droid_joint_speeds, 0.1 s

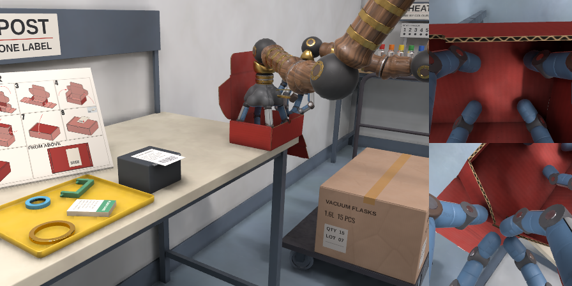R joints 54 22 -56 89 52 -95 6, 650 -214 912, 5 55 -83, 100 1 8, 34, tips 0 -34 173, 13 0 169, -1 20 169, -13 0 169. L joints 5 28 -45 79 19 -99 -6, 645 -24 871, 0 0 -100, -70 71 0, 81, tips 0 51 179, 45 0 178, 0 -50 178, -46 0 178. Torso joints 533. Base. Camera -36 1197 1264, 56 -78 -29, -81 -59 0

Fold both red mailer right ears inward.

[0.01, -0.06, 0.11, -0.14, 0.32, 0.08, -0.29, 0.79, 0.000, -0.015, 0.006, 0.000, 0.000, 0.000, 0.000, 0.000, 0.000, 0.000, 0.000, 0.000, 0.00, 0.00, 0.00, 0.00, 0.00, 0.00, 0.00, 0.60, 0.000, -0.009, 0.000, 0.000, 0.000, 0.000, 0.000, 0.000, 0.000, -0.013, 0.000, 0.001, 0.000, 0.000, 0.000, 0.00]
